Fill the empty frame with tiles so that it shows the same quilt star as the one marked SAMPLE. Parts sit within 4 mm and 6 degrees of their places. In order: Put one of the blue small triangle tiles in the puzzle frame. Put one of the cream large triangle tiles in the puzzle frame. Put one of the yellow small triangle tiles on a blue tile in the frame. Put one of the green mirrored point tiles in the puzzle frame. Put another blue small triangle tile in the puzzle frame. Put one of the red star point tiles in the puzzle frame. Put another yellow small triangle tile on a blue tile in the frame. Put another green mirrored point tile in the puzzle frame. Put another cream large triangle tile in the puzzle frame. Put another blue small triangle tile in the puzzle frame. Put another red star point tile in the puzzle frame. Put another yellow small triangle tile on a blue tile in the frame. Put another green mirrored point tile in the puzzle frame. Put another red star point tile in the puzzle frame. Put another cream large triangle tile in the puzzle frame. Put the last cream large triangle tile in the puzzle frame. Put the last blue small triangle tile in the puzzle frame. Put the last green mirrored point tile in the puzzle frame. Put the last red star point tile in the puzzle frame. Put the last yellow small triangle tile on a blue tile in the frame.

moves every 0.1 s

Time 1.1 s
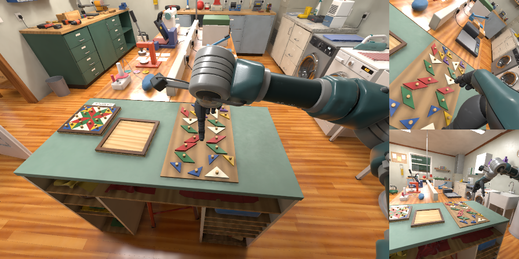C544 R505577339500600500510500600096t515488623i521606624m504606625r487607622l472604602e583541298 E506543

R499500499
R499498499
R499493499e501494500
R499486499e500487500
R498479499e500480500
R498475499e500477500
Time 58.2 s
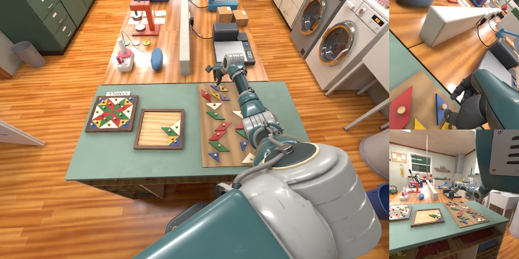C561 R527657417500600500472500596010t515529624i515565625m507543574r491540566l479539559e551611312 E468560

hold
hold
hold
R499505497
R499511497
R499515497
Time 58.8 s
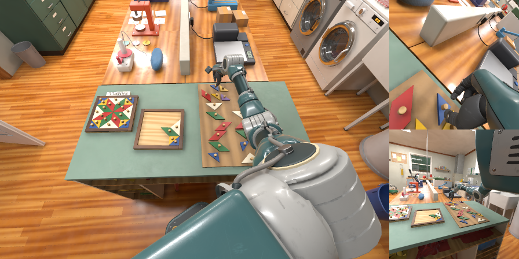C561 R526659417500600500472500596010t515529624i515565625m507543574r491540566l479539559e550611312 E468560

R500513498t500501501i500497500
R499510498t500504500i500495500
R500506498t500504500i500495500
R500502499t500505500i501495500
Rt500504500i501495500
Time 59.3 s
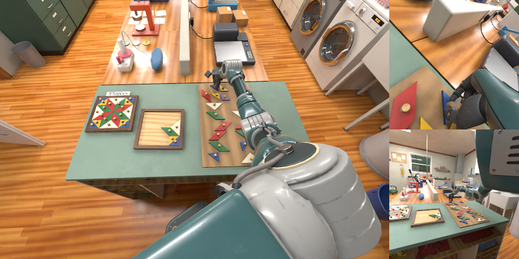C561 R526664417500600500472500596004t515533624i516560626m507543574r491540566l479539559e549611312 E468560

Rt500504500i501495500
Rt499500500i500497500
Rt500504498i500495498m500500499r499500499l500500499
Rm500500497r499500497l500500498
Rt501507498i501495498r500500497l500500497
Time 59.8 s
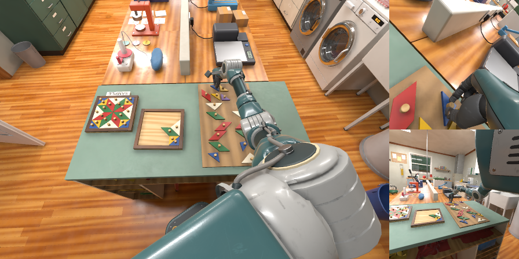C561 R526664417500600500472500596001t515534624i516557625m507543573r490540565l479540559e549611312 E468560

R500499497m500500497r500500497
Rt501506499m500500497r500501498l500500498
R500499498r500501498
hold
hold
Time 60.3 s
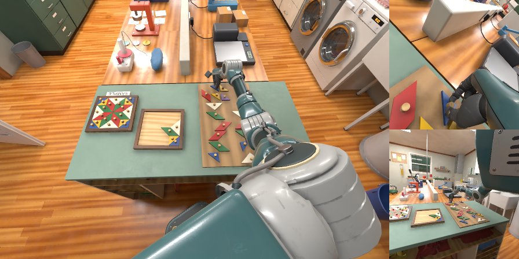C561 R527664417500600500472500596001t515535624i516557625m507543569r490541561l478540556e550611312 E468560

hold
R500493498
R499486498
R498481497
R496480495
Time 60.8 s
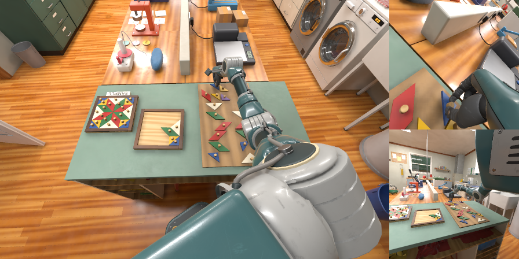C561 R526660417500600500472500596001t515535624i516557625m507543569r490541561l478540556e551611312 E468560

R491483491
R485487486
R477494478
R472497473
R466500467499501500500
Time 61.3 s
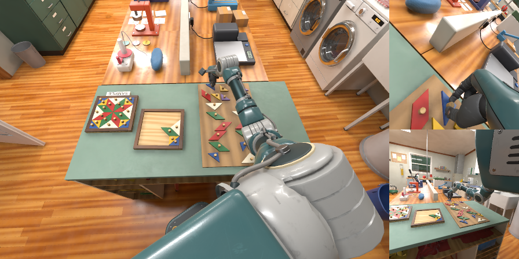C561 R518655409500600501472499596001t515535624i516557625m507543569r490541561l478540556e551616307 E468560

R461499464e487519479
R458499462500501500500
R459499462
R459500461
R459500461499501500500
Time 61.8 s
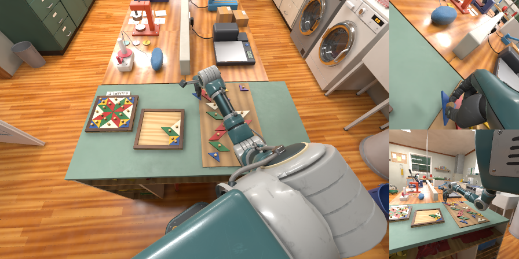C561 R499654391500600501474499597001t515535624i516557625m507543569r490541561l478540556e545624295 E468560

R459500462
R460499463
R463499465
R468500469500501500500
R474501476e493503492
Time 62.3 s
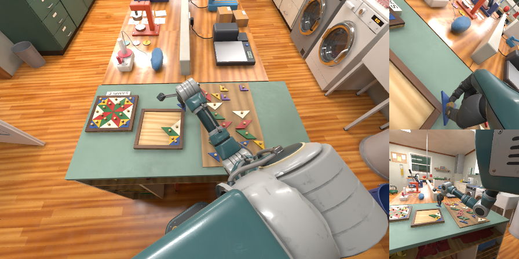C561 R480654373500600500475500597001t515535624i516557625m507543569r490541561l478540556e536630286 E468560

R480502481e502499499
R488506488e504499501
R493509492e501501498
R497510495
R499509497
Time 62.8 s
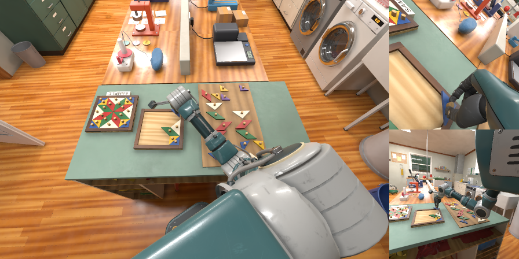C561 R474658368500600500476500597001t515535624i516557625m507543569r490541561l478540556e536630285 E468560

hold
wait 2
R499499499
hold
R499500499
R499501500
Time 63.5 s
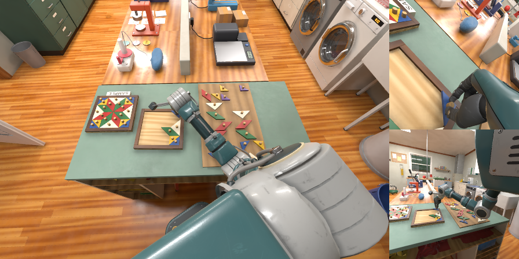C561 R474660368500600500476500597001t515535624i516557625m507543569r490541561l478540556e536630284 E468560

R499503500501501500500
R499504499
R499505498
R500504499
R501503500
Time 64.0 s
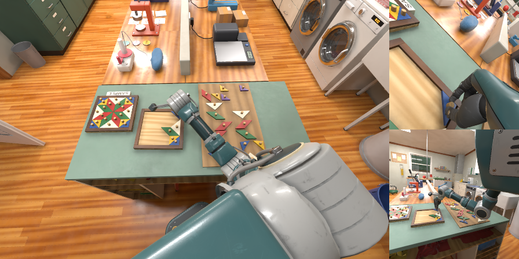C561 R474662368500600500477500597001t515535624i516557625m507543569r490541561l478540556e536631284 E468560

R503501500
R503500500
R503500500
hold
hold
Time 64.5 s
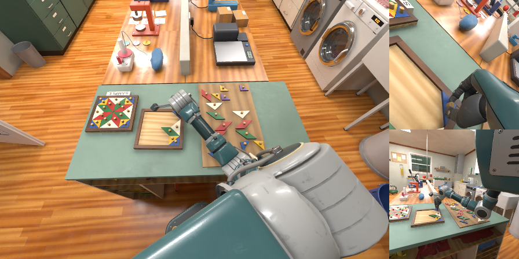C561 R475662369500600500477500597001t515535624i516557625m507543569r490541561l478540556e537630284 E468560

hold
R500500499t500503499i500497499
R500501499t499500500i500499500
Rt500499500i500501500
Rt500498500i500502500
R499499499t501498500i500503500
R499497499t500497500
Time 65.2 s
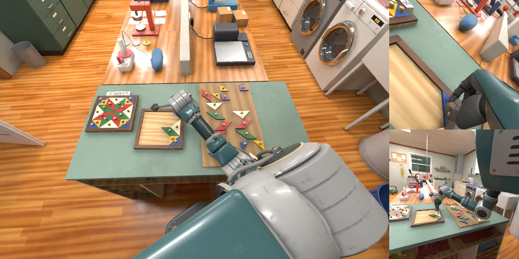C561 R475663369500600500477500597004t515532624i516559626m507543569r490541561l478540556e537630284 E468560

R499491499t500496500i499506500m500500502r500500502l500500502
R500484498
R502482498m500500504r500499503l501499502
R505484498m500500502r500500502l500500502
R512490497500499499500m500500502r500500502
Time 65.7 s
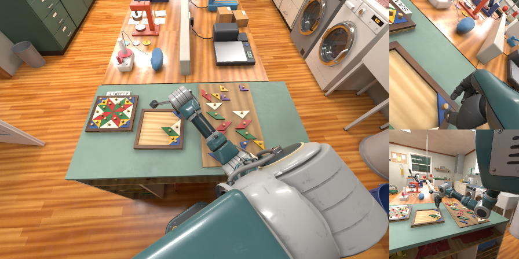C561 R476657369500600501477499597010t515529624i515565626m507543572r490540564l479539558e537630285 E468560

R519495495m499500502r500500502l500500502
R529499493499498500500
R537499492500497500500
R546499491500497500500
R552500489500497500500
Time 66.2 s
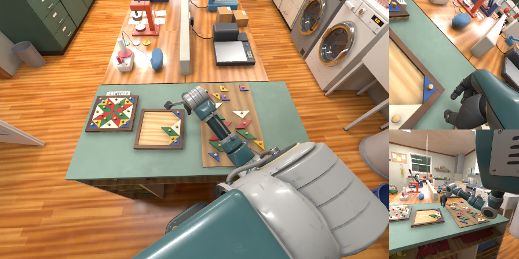C561 R492655366500600500473500596011t515528624i515565626m506543574r490540566l478539560e550630281 E468560

R555499489500496500500
R555499488500496500500
R555499489500496500500
R555500489499497500500
R555499489499497500500
